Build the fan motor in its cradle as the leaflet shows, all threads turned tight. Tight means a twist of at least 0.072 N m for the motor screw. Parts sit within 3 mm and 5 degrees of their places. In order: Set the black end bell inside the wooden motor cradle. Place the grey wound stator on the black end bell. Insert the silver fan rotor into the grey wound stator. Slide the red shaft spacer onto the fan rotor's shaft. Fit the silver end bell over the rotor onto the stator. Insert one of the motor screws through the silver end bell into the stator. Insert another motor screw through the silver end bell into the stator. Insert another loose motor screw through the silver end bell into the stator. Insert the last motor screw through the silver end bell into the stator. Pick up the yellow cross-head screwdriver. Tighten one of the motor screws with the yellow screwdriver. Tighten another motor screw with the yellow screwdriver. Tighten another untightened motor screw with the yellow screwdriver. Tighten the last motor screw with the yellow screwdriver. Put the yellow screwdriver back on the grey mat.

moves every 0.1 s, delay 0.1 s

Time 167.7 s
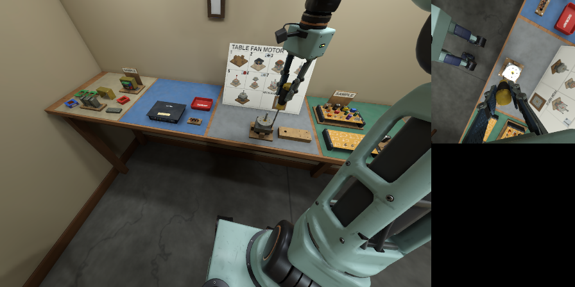C551 R561571365500600499435501576031e555504278

R500500500499447500500
R500499500500446500500
R501499500500446499500e507501498
R500500500500447499500
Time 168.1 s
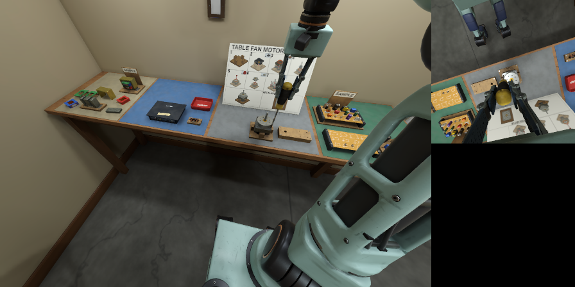C551 R561570365502600499400502506031e557504278

R500500500499447500500
R500500500499446500500
R501500500499447500500
R500500499500447500500
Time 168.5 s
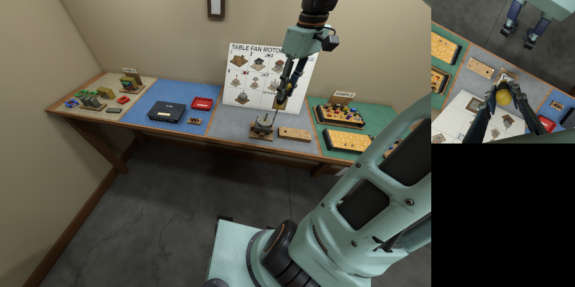C551 R561571365504600499426502432031e559505278

R500500500500447500500
R500499500500446499500e509501497
R500500500500445500500
R500500500500445500500
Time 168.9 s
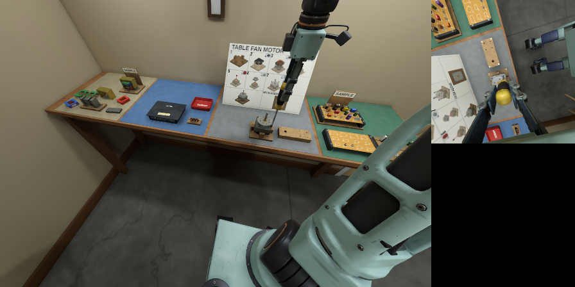C551 R561571365504600502497502400031e563505276

R500500500499446500500
R500500500499451500500
R500501500500469500500
R500503500500489500500
